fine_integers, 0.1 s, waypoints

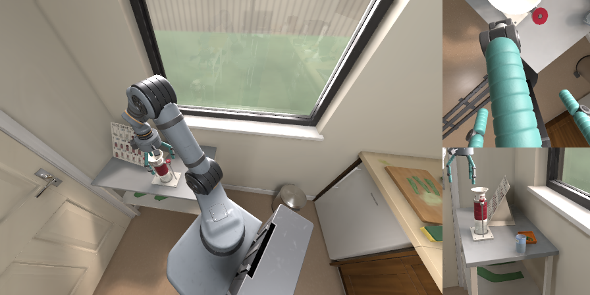R 526 -72 351, 0 1 -100, 47 -88 -1, 128. Base. Camera -13 106 989, 40 -53 -75, -80 -60 0
52590,-7235,35131,-30427,-7587,21,12800,0,0,0

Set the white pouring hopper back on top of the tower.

done
